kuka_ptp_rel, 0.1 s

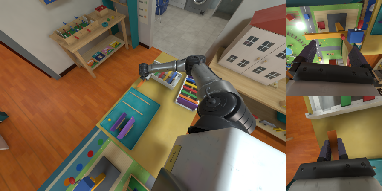R joints 31 62 -54 93 -135 79 125, 455 -498 91, 6 -33 -94, -100 5 -8, 21. L joints 12 78 -10 134 -98 94 29, 349 383 329, 8 -5 -100, -28 -96 2, 94. Torso joints 427. Base. Head -57 64. Camera 193 -51 794, 24 -36 -90, -84 -55 0

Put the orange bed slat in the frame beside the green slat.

R: PTP_REL {A1 -0.60, A2 1.51, A3 0.76, A4 -2.03, A5 1.32, A6 -2.84, A7 -2.46}
R: GRIP(0.0)
